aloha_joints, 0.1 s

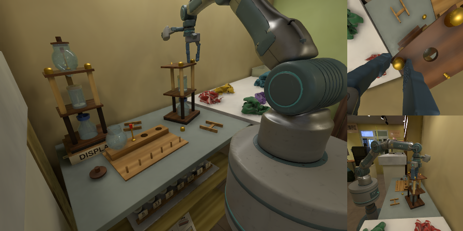R joints 0 42 56 0 82 19, 709 -3 356, -1 -1 -100, 33 94 -1, 34. Torso joints 197. Base. Camera -227 411 453, 87 -27 -41, -32 -95 -6
[0.002, 0.727, 0.983, -0.008, 1.435, 0.333, 0.37, 0.197, 0.000, 0.000, 0.000]

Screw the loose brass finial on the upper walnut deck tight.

[0.000, 0.706, 1.021, -0.008, 1.422, -0.154, 0.37, 0.197, 0.000, 0.000, 0.000]
